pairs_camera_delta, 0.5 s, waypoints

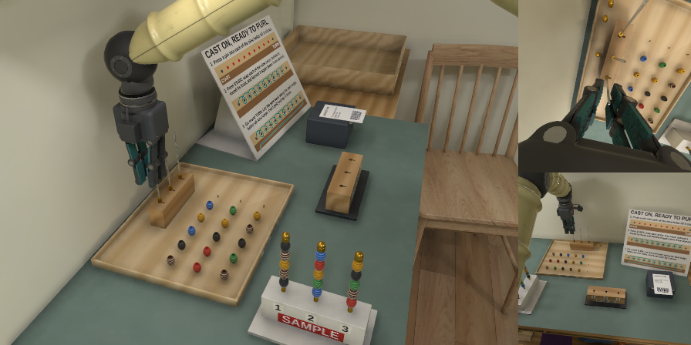R -212 -1 889, 0 82 57, 94 19 -28, 16. Base. Camera 1443, 0 -82 -57

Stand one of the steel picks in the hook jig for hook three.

position x=+0 y=-10 z=-7 grip=-16 | base forward=+0 left=+0 turn_left=+0.0
